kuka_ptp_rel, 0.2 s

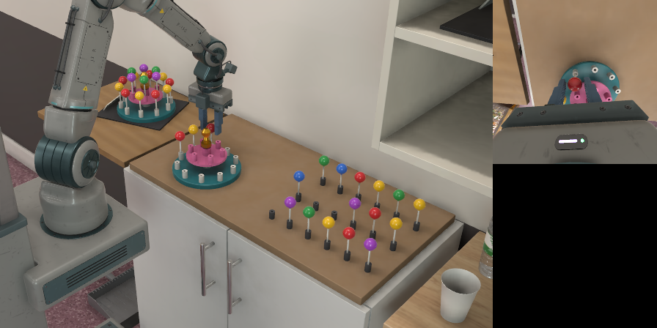R joints -22 22 -25 115 14 45 -22, 503 12 110, 1 1 -100, 19 -98 -1, 36. Torso joints 459. Base. Camera -565 -1136 976, 61 58 -53, 69 -72 1

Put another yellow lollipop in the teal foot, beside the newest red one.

PTP_REL {A1 -0.07, A2 -0.18, A3 -0.05, A4 -0.08, A5 -0.13, A6 0.23, A7 0.12}
